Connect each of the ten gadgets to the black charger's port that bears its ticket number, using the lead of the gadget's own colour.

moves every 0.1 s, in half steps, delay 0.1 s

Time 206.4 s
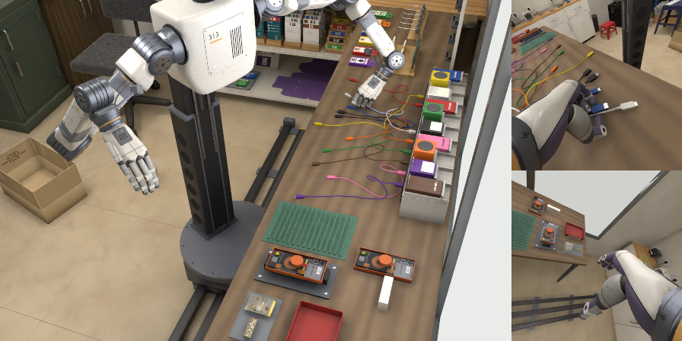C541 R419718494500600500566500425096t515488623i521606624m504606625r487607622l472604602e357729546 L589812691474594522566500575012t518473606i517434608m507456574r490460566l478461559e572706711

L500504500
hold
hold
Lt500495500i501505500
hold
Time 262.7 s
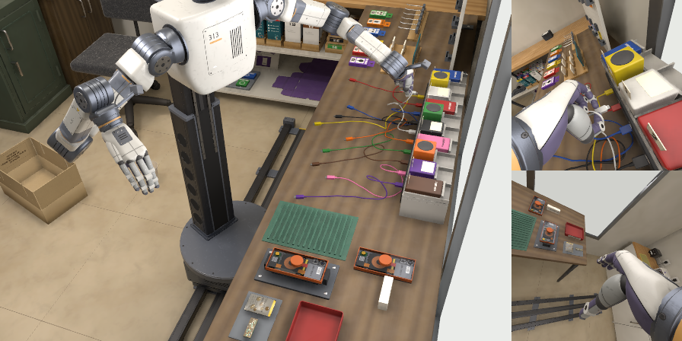C541 R419718494500600500566500425096t515488623i521606624m504606625r487607622l472604602e357729546 L633787667526597496469504405002t518466607i519443608m506455563r490457556l478458551e563728710

L533500487
L537498486
L527500489
L516500494
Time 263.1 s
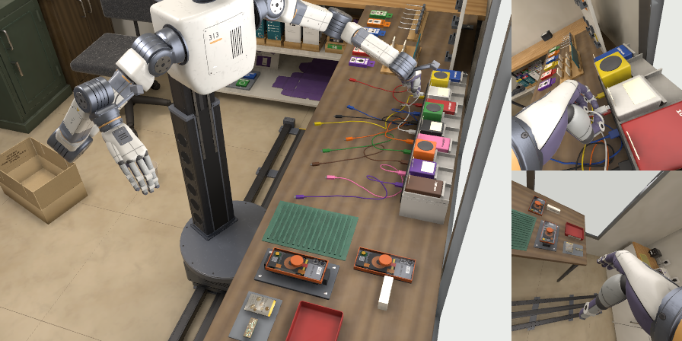C541 R419718494500600500566500425096t515488623i521606624m504606625r487607622l472604602e357729546 L640787664525597496470504405002t517466607i519443608m506455563r490457556l478458551e565731705

L508500499
L506498497
L506500497
L506502497
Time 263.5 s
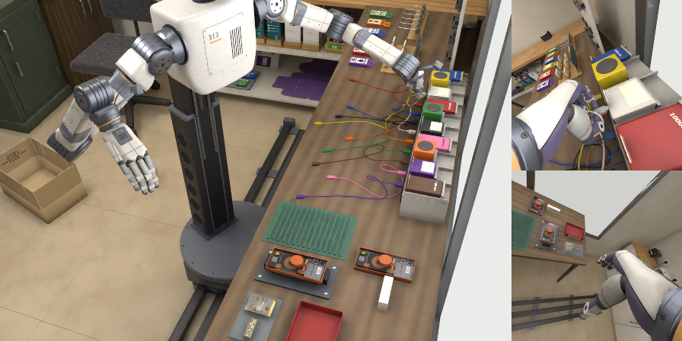C541 R419718494500600500566500425096t515488623i521606624m504606625r487607622l472604602e357729546 L641787664526597496470504405002t517466607i519443608m506455563r490457556l478458551e566732703

hold
hold
hold
L504500498496498502500t503482490i503517489r500500501l501500501
L504498498493498507500t505476484i505522483
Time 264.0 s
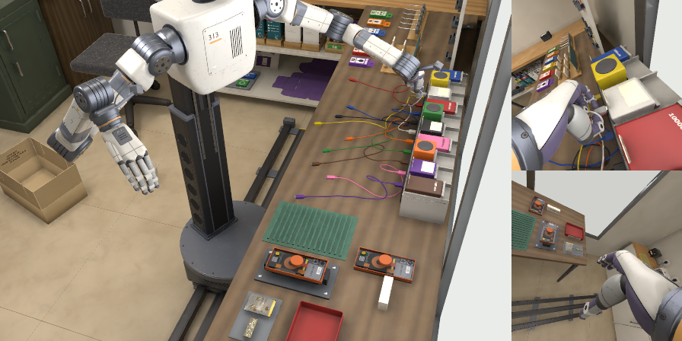C541 R418718494500600500566500425096t515488623i521606624m504606625r487607622l472604602e358729546 L641787664526597496470504405002t516466607i519443608m506455563r490457556l478458551e566732702

L504498498489498509500t505475484i505523483
L504500498489498507500t505475483r500500499
L504500498492498505500
hold
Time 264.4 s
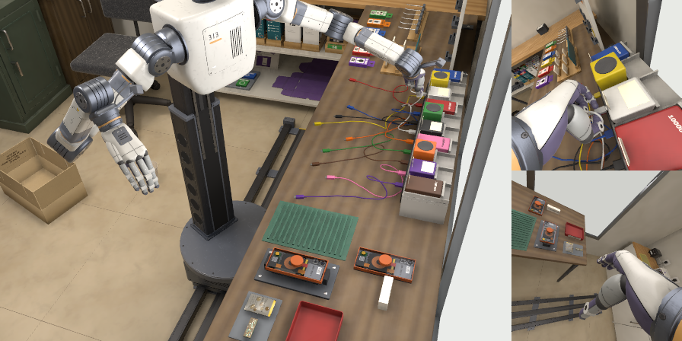C541 R418718494500600500566500425096t515488623i521606624m504606625r487607622l472604602e358729546 L641787664521597490471497404002t516466607i518443609m506455563r490457557l478458551e566731703

L506500497
L508502495
L510502495498498500500
L511500493496498500500
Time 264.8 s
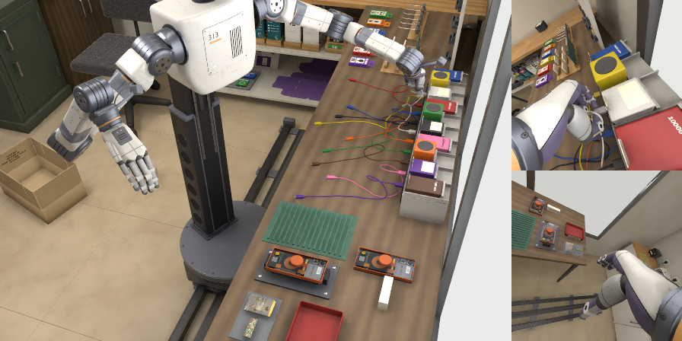C541 R418718494500600500566500425096t515488623i521606624m504606625r487607622l472604602e358729546 L642787664520597489472495404002t516466607i518443609m506455563r490457556l478458551e566731702

L511500493496498502500t506475483i506524481l500500499
L513500493496498502500
L511502493
L512502495498498500500
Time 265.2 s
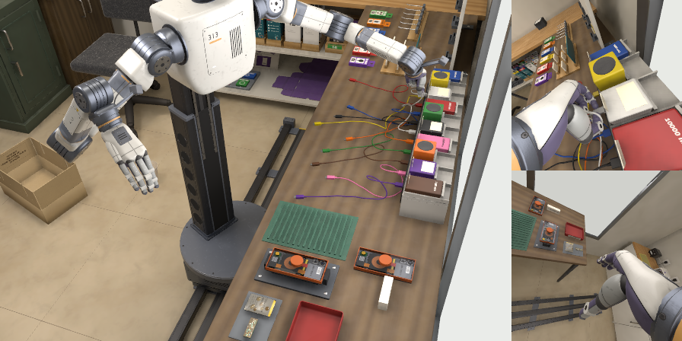C541 R418718494500600500566500425096t515488623i521606624m504606625r487607622l472604602e357729546 L643787663519597487473493404001t515465607i518443609m506455563r490457556l478458551e567732701

L510502495498498500500
L510502495498498500500
L508502495500498500500
hold
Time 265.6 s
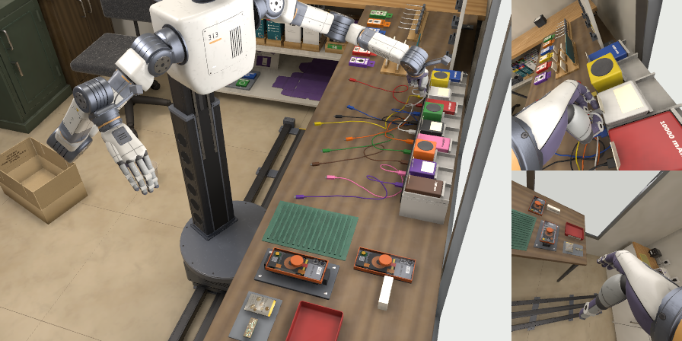C541 R418718494500600500566500425096t515488623i521606624m504606625r487607622l472604602e357729546 L644786662519597487475492404001t515466607i518443609m506455563r490457556l478458550e567732700

hold
hold
hold
hold
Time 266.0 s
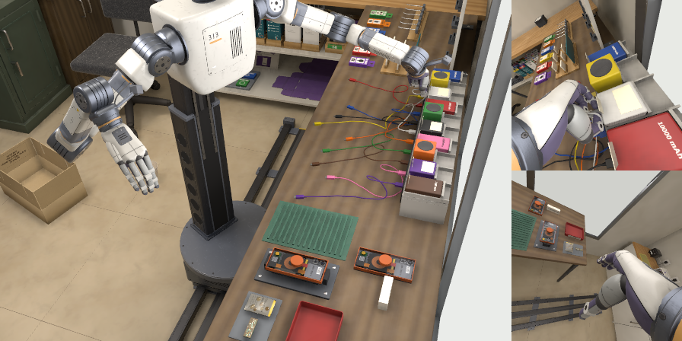C541 R418718494500600500566500425096t515488623i521606624m504606625r487607622l472604602e358729546 L644786662520597487475492403002t516466607i518443609m506455563r490457556l478458550e567732699

L502506498500502500500
L504506500500506500500
L504506500502506500500
L506506499502504500500
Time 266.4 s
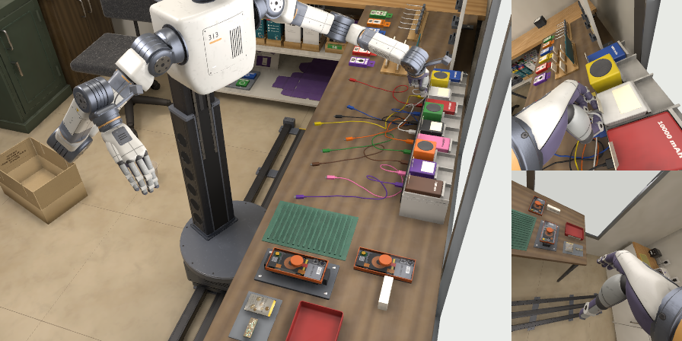C541 R418718494500600500566500425096t515488623i521606624m504606625r487607622l472604602e358729546 L644786662520597487473492404002t516466607i518443609m506455563r490457556l478458550e567732700

L506506497
L508506497500502502500
hold
hold
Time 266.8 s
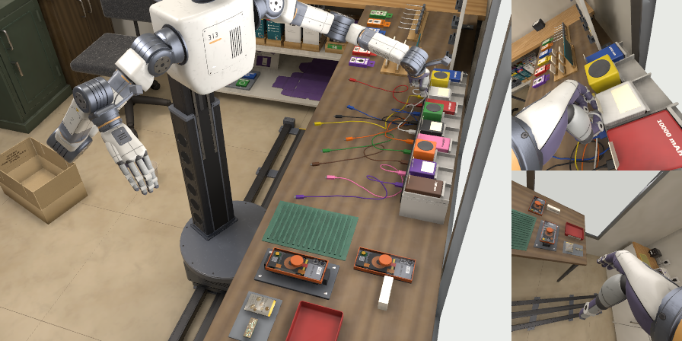C541 R418718494500600500566500425096t515488623i521606624m504606625r487607622l472604602e357729546 L645786662519597487471493404002t516466607i518443609m506455563r490457556l478458550e567732700

hold
hold
hold
hold
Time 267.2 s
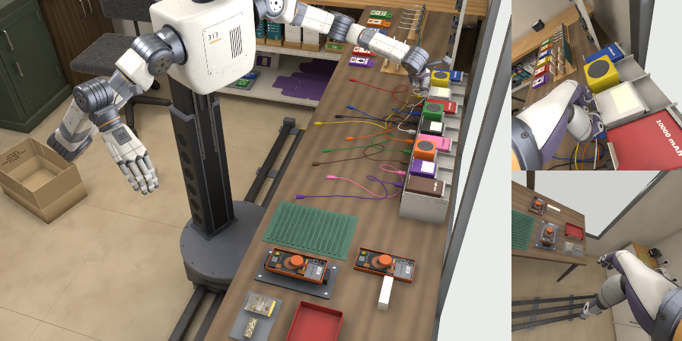C541 R418718494500600500566500425096t515488623i521606624m504606625r487607622l472604602e358729546 L645786662519597487471493405001t515466607i518443609m506455563r490457556l478458550e568732699

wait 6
L504508498
L506508497
L508508497500502500500
L508508495
hold
hold
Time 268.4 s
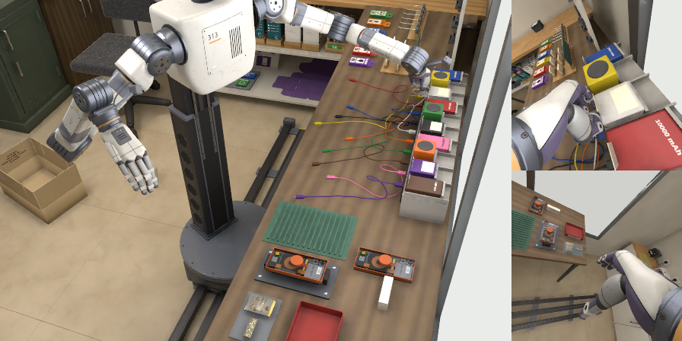C541 R418718494500600500566500425096t515488623i521606624m504606625r487607622l472604602e358729546 L646786662520597487470494405001t515466607i518443609m506455563r490457556l478458550e568732699

hold
L506508497
hold
hold
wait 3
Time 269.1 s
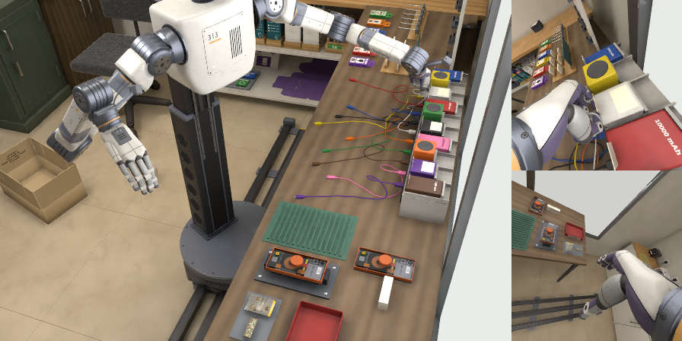C541 R418718494500600500566500425096t515488623i521606624m504606625r487607622l472604602e357729546 L646786662520597487470493405001t515466607i518443609m506455563r490457556l478458550e568732699

hold
hold
hold
hold
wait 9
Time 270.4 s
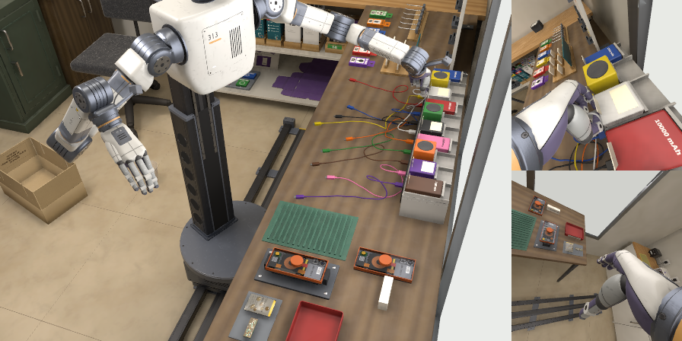C541 R418718494500600500566500425096t515488623i521606624m504606625r487607622l472604602e357729546 L646786662520597487470493405001t515466607i518443609m506455563r490457556l478458550e568732699

hold
hold
hold
hold
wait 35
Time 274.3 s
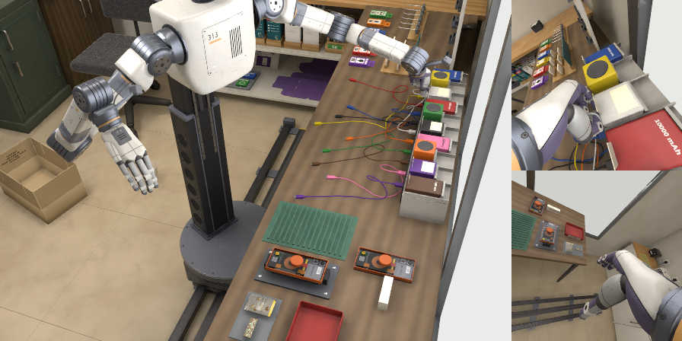C541 R418718494500600500566500425096t515488623i521606624m504606625r487607622l472604602e357729546 L646786662520597487470493405001t515466607i518443609m506455563r490457556l478458550e568732699

hold
hold
hold
hold
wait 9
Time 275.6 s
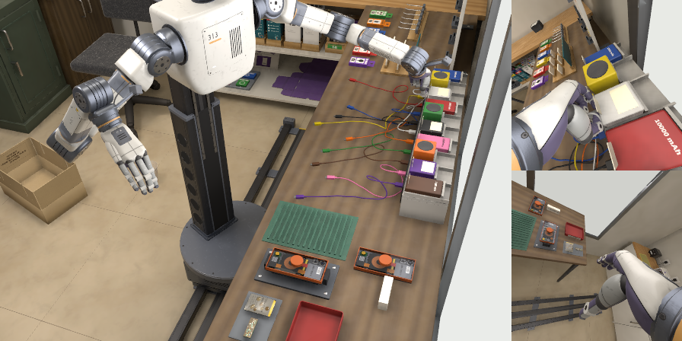C541 R418718494500600500566500425096t515488623i521606624m504606625r487607622l472604602e357729546 L646786662520597487470493405001t515466607i518443609m506455563r490457556l478458550e568732699

hold
hold
hold
hold
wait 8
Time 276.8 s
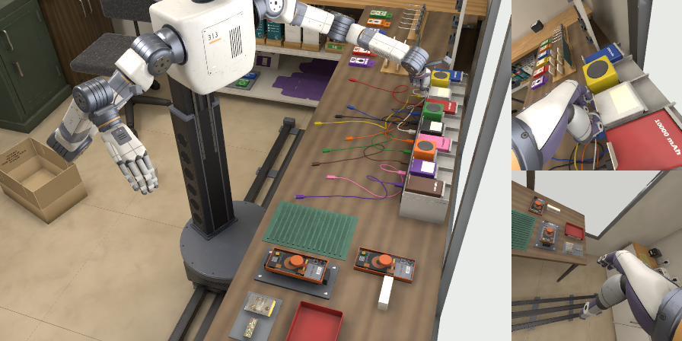C541 R418718494500600500566500425096t515488623i521606624m504606625r487607622l472604602e357729546 L646786662520597487470493405001t515466607i518443609m506455563r490457556l478458550e568732699

hold
hold
hold
hold
hold
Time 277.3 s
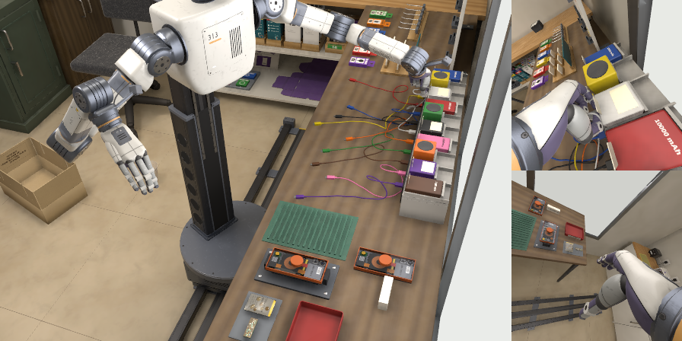C541 R418718494500600500566500425096t515488623i521606624m504606625r487607622l472604602e357729546 L646786662520597487470493405001t515466607i518443609m506455563r490457556l478458550e568732699

hold
hold
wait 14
L502508500t506474482i506524481
L498508500t505479487i504520486m500500501r500500502l500501501
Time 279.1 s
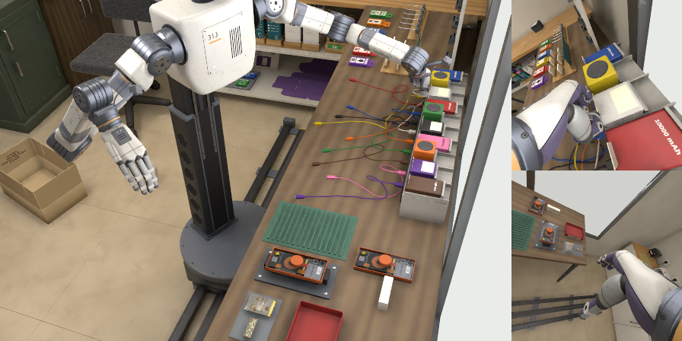C541 R418718494500600500566500425096t515488623i521606624m504606625r487607622l472604602e357729546 L646786662520597487470493405001t515466607i518443609m506455563r490457556l478458550e568732699

Lt504491494i502507494m500501506r500503503l501501503
Lt502503499i499494498m500501510r500502506l501503506
L500506500t502506500i499491499m500501509r500502508l500502505
L500502500t502508501i498491500l500501503
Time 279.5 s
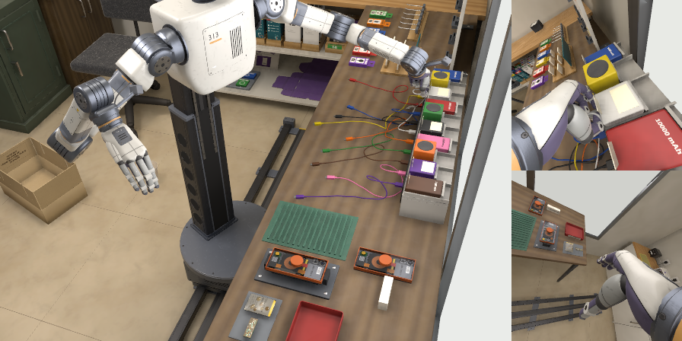C541 R418718494500600500566500425096t515488623i521606624m504606625r487607622l472604602e357729546 L645787662520597487470493405001t516466606i519442608m506456569r490459559l479460554e567732700

L496494502t502508501i499495500m500500503r500500504l500500502
L488486501i499499500e501486512
L478476502t502504501i500501500l501500502
L468470505
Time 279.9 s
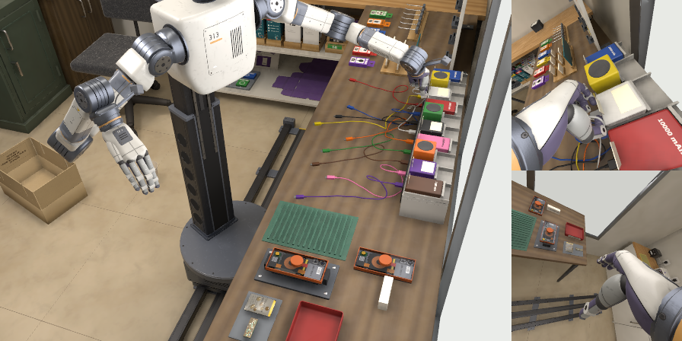C541 R419718494500600500566500425096t515488623i521606624m504606625r487607622l472604602e358729546 L644786662519597487470493405013t518473606i517434607m507457574r490460565l478461557e567731701

L454464504l500500502
L442460504t500499500l500500501
L436464498
L437474494t499498499
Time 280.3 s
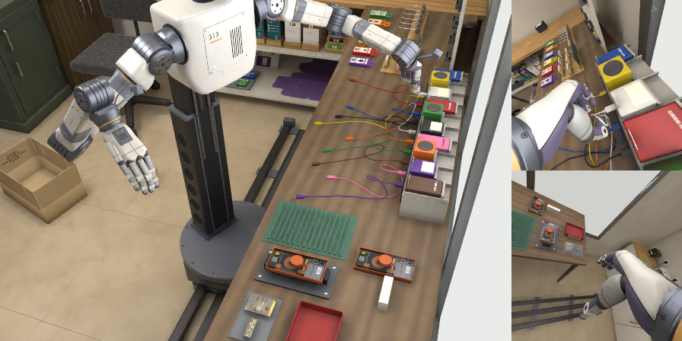C541 R419718494500600500566500425096t515488623i521606624m504606625r487607622l472604602e358729546 L635778663520597487470493405014t519475607i517434608m507457575r490460566l479461559e565726709

L459486496t499498499
hold
L500500500
hold
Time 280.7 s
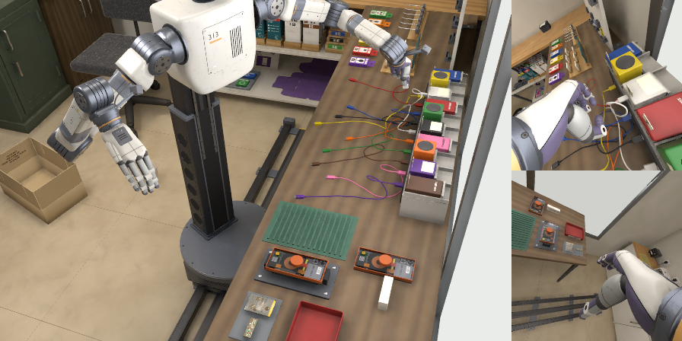C541 R418718494500600500566500425096t515488623i521606624m504606625r487607622l472604602e358729546 L627775662520597487470494405012t518472606i517435608m507457575r490460566l479461559e564724713

hold
L496496500500510500500
L492490501500522500500e498464526
L482490502500538498500
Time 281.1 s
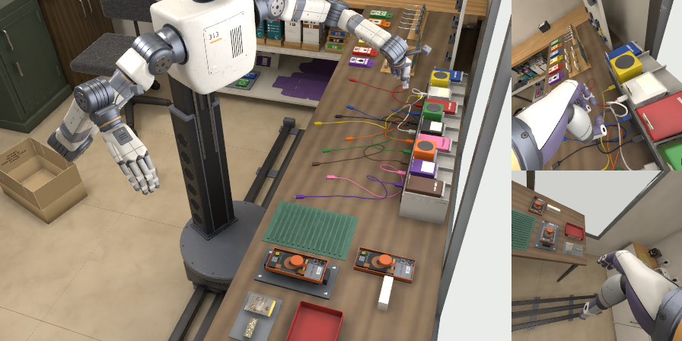C541 R419718494500600500566500425096t515488623i521606624m504606625r487607622l472604602e358729546 L627774662519597487468493405011t518472606i517435608m507457575r490460566l479461559e564723713

L470494497500550498500e479448552
L459498492500558498500e453494553
L453500494498562498500e427532553
L449504497498566498500e415534556
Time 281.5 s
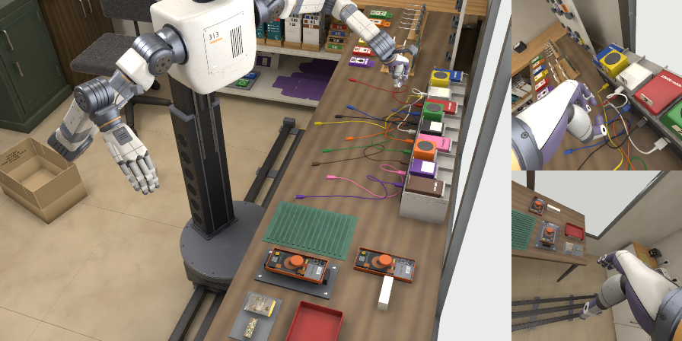C541 R419718494500600500566500425096t515488623i521606624m504606625r487607622l472604602e358729546 L621773661515597481439494421011t518472606i517435608m507457575r490460566l479461559e559715723

L442506498500576498500e407520559
L435508496498582496500e397516556
L429512495498586496500e382534545
L427516493496586496500e380548530
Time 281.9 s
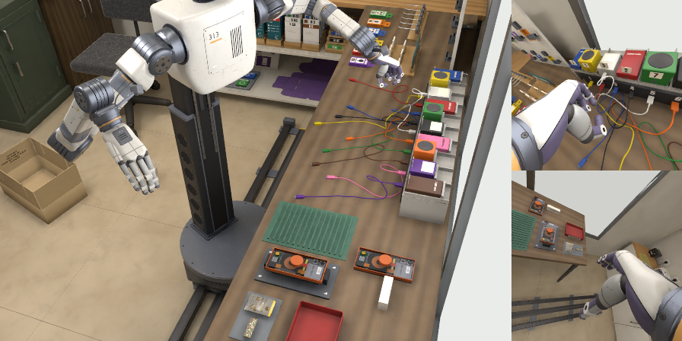C541 R419718494500600500566500425096t515488623i521606624m504606625r487607622l472604602e358729546 L609774660504597475407494463011t518472606i517435608m507457575r490460566l479461559e540720735

L427518491496586498500e395542516
L427520491496586498500e414530508
L429522491496588498500e436522502
L429524491496586500500e455526494
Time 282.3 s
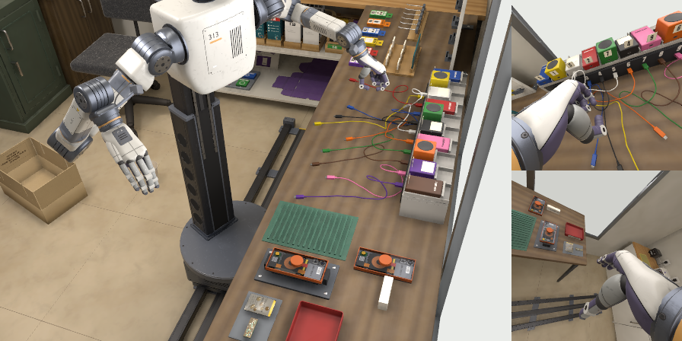C541 R419718494500600500566500425096t515488623i521606624m504606625r487607622l472604602e358729546 L593777658490596475403496524011t518472606i517435608m507457575r490460566l479461559e519728739

L429526489496586500500e471532487
L428528487496586502500e497514492
L428530487496588502500e524494500
L428532487496588502500
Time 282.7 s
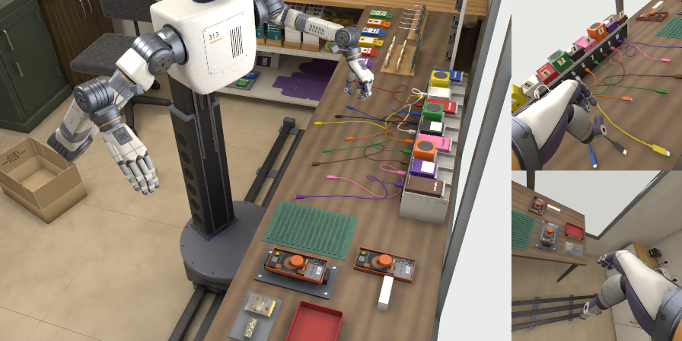C541 R419718494500600500566500425096t515488623i521606624m504606625r487607622l472604602e358729546 L577782656476596483434497575011t518472606i517435608m507457575r490460566l479461559e512733738

L429538489496588504500
L433540488498584504500
L435544488498584504500
L443546489498578504500
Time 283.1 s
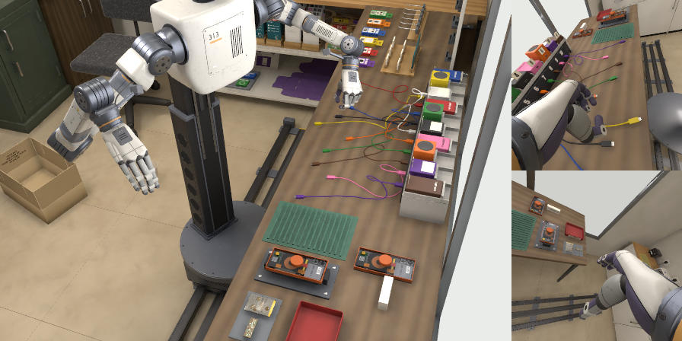C541 R419718494500600500566500425096t515488623i521606624m504606625r487607622l472604602e358729546 L563790654468595498490499599011t518472606i517435608m507457575r490460566l479461559e522731737

L455548492500568504500
L470544497500552502500
L484536498500536502500
L492526499500520502500
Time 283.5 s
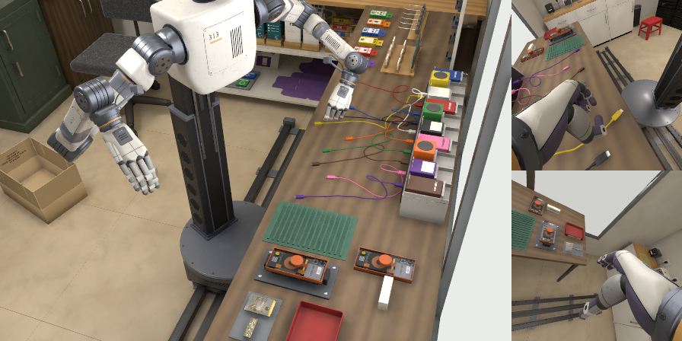C541 R419718494500600500566500425096t515488623i521606624m504606625r487607622l472604602e357729546 L553799653469594513537499593011t518472606i517435608m507457575r490460566l479461559e535732731

L498514500500510500500
hold
hold
L500498502500490500500
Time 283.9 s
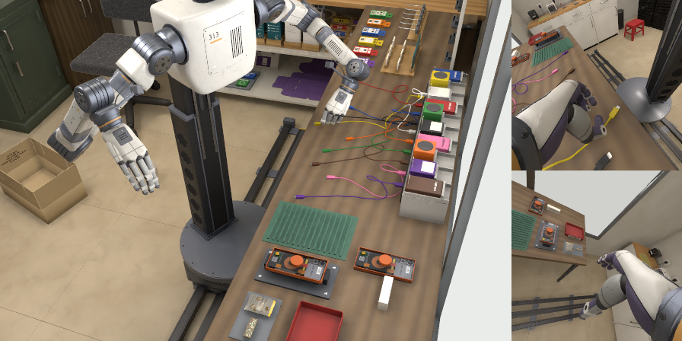C541 R419718494500600500566500425096t515488623i521606624m504606625r487607622l472604602e358729546 L552803653470594516547500588011t518472606i517435608m507457575r490460566l479461559e538733729

L501496506500478500500
L501496514500464500500
L502496520500454500500
L504498524500450500500
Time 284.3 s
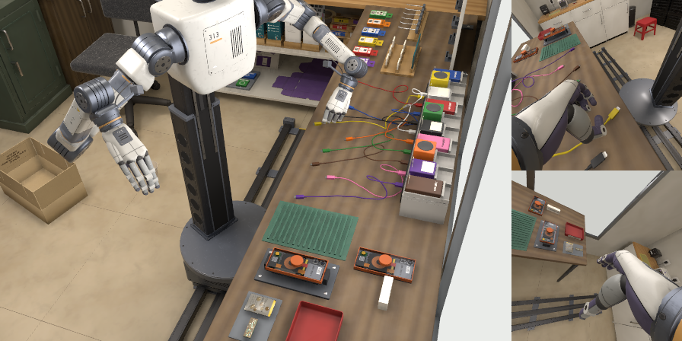C541 R419718494500600500566500425096t515488623i521606624m504606625r487607622l472604602e358729546 L552802654468594512534500594011t518472606i517435608m507457575r490460566l479461559e533732732

L504498522500452500500
L504502516500462500500
L501506510500474500500
L500506504
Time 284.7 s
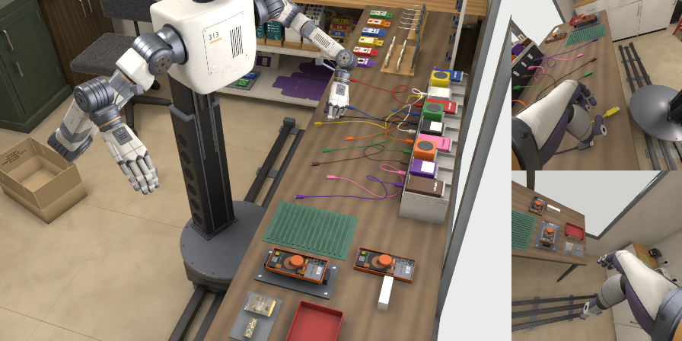C541 R419718494500600500566500425096t515488623i521606624m504606625r487607622l472604602e358729546 L553802658466594501502500600011t518472606i517435608m507457575r490460566l479461559e519732737

hold
L500500500500500500500
L500500500
hold
hold
